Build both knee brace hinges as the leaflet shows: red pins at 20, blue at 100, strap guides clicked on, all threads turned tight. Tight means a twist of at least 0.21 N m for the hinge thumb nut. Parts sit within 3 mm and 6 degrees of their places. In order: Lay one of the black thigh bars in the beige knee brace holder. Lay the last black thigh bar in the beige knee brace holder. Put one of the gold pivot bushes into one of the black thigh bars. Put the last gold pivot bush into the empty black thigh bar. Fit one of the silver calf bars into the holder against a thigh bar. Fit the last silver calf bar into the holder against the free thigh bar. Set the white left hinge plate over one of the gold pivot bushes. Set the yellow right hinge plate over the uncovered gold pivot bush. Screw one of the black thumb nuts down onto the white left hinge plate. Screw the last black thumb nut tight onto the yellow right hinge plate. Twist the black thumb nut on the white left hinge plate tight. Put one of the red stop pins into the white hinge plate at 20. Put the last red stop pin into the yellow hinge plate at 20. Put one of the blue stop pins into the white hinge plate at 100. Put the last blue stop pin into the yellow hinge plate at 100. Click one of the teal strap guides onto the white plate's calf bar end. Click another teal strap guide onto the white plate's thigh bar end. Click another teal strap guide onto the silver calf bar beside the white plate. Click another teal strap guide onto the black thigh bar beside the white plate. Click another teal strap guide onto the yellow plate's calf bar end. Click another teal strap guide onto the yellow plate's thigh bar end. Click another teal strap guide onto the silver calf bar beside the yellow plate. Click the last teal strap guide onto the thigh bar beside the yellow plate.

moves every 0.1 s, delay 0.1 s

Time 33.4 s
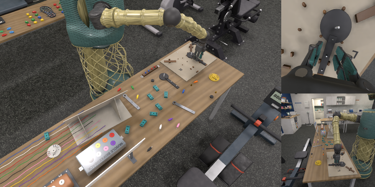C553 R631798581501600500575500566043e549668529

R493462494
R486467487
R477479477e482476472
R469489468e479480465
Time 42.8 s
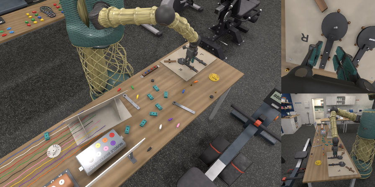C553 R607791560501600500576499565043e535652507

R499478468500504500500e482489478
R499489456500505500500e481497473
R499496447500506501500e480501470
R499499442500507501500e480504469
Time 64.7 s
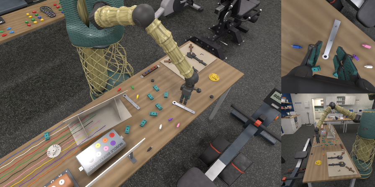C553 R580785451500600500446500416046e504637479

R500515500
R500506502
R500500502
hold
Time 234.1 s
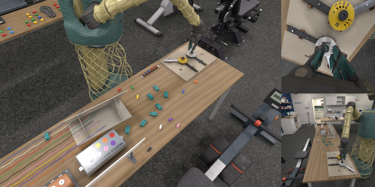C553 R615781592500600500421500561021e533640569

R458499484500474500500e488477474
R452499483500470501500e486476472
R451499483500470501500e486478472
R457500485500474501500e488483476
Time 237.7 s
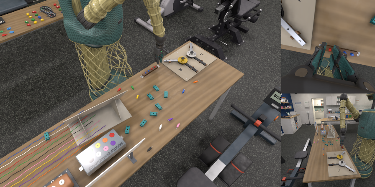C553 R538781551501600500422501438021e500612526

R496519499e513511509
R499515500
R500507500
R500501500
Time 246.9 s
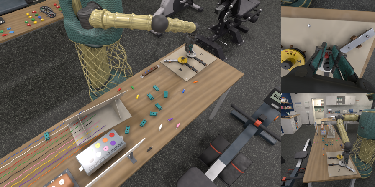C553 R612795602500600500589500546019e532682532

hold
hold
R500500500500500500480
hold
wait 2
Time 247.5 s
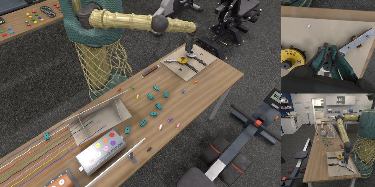C553 R612795602500600500589500546010e532682532

R500499500
R500497500
hold
R500501501
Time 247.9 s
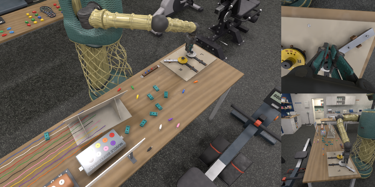C553 R612794602500600500589500546010e531681532

R500502501500500500510
R500501500500500500509
hold
hold
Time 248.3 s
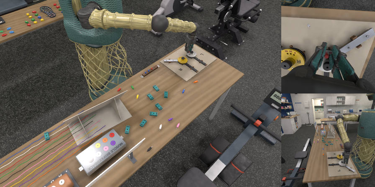C553 R612795602500600500589500546019e532682532

hold
hold
R500500500500500500481
hold
hold
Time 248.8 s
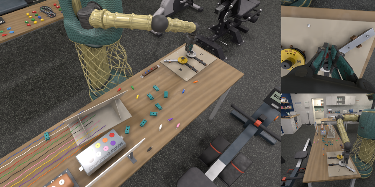C553 R612795602500600500589500546011e532682532

hold
R499499500
R499498500
R500498500
R500500500
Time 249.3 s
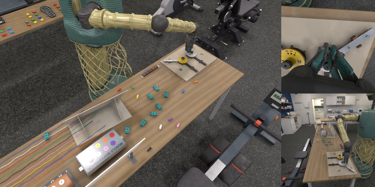C553 R612794602500600500589500546010e531681532

R500502500500500500510
R500502500500500500509
hold
hold
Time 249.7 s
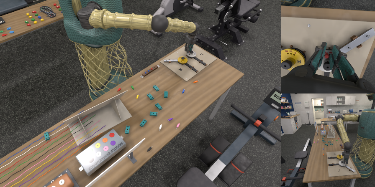C553 R612795602500600500589500546020e532682532

hold
hold
R500493500
R500485500e498493496
R498474499e497487493
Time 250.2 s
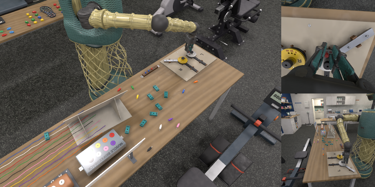C553 R612793602500600500589500546019e531681532

R496468498500500500503
R488472492500499500500
R477483487500498500500
R465492479500497501500e485481468
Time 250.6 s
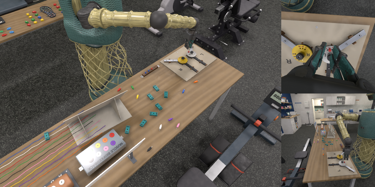C553 R608781600501600500589499547022e529673527

R455497472500497501500e481482461
R449500468500496500500e478481459
R446499467500495500500e474480457
R445500467500496501500e473482459
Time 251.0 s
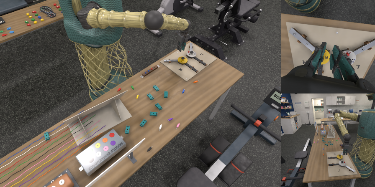C553 R588780588501600500586499551022e521663512

R445501467500496502500e472484461
R446500467500496501500e471485463
R446500467499496501500e469486463
R445500467499495501500e468488465
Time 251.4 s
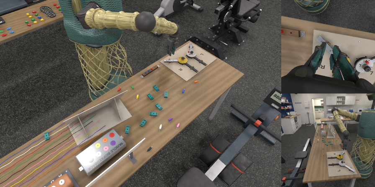C553 R564780574501600500583499556022e508656494

R445501466500495501500e466490466
R446500466500496501500e463490465
R447500468500496501500e463492467
R453501472500496501500e466494472
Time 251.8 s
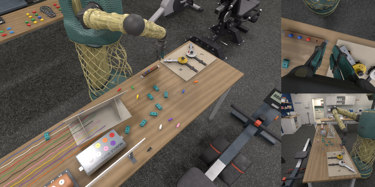C553 R540780560501600500578499562022e492650479

R462503477499497501500e472497477
R474510484499498501500
R485518491
R494520496
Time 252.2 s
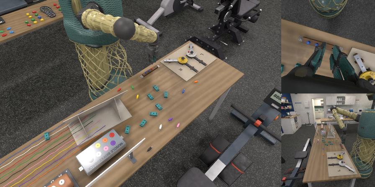C553 R525783551501600500576499565022e480649469

R499516499
R500508501
R500502501
hold
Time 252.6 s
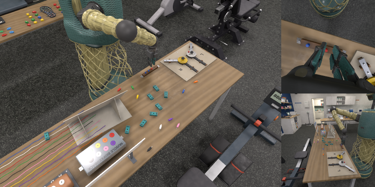C553 R524789551500600500576500565022e482653469

hold
R500500500
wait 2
R499505500e500506497
R498510499500499500500
R498516499
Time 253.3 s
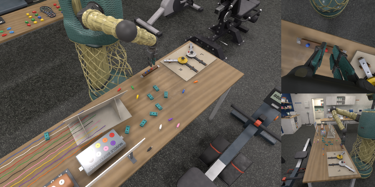C553 R524789551500600500576500565022e482654469

R499519500
R499518500
R500513500e504511499
R500506500
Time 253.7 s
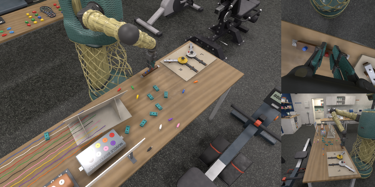C553 R523797550500600500575500566022e485659470

hold
hold
R500500501500500500478
hold
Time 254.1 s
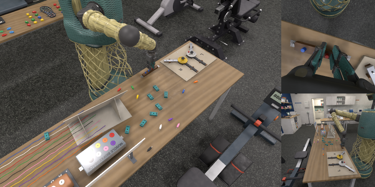C553 R523799550500600500575500566022e485661469

hold
hold
hold
hold
R500493500
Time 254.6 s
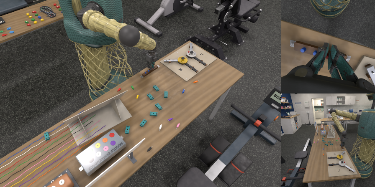C553 R523799550500600500575500566010e486661469

R500485500
R502474502e491483499
R507466504500501500500e490478501
R516466509e497479507
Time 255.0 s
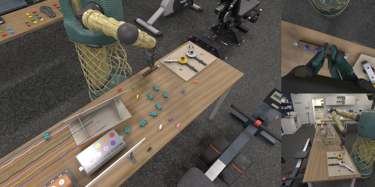C553 R524792551500600500575500566010e483656469

R526473514500502501500e508485513
R540484520500503501500e522495521
R550494526500504500500e531503526
R554499529500504499500e535508530
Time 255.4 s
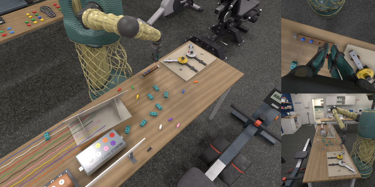C553 R535780556499600500577500563010e486649474

R555500529500504499500e534510531
R555500528500504499500e533512532
R556500529500504499500e532514533
R556500529500504499500e530515533
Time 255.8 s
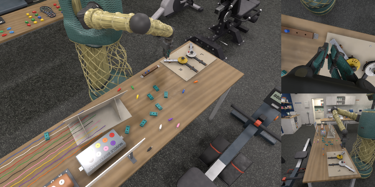C553 R559780568499600500581501558010e502654488

R554501528500504499500e528516533
R547501524500504499500e523514529
R538503519500503499500e519513526
R526511512500502499500e514514518
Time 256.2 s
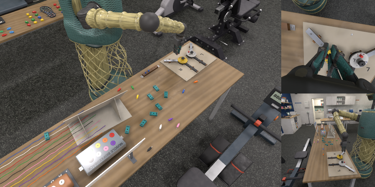C553 R582780580499600500585501553010e515661502

R514519507e510515511
R506519503e506512506
R501515500500500499500e503509502
R500508499
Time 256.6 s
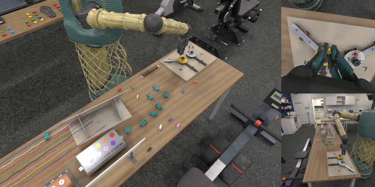C553 R590787583499600500585501552010e520667508

hold
R500500500
hold
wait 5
R500503499
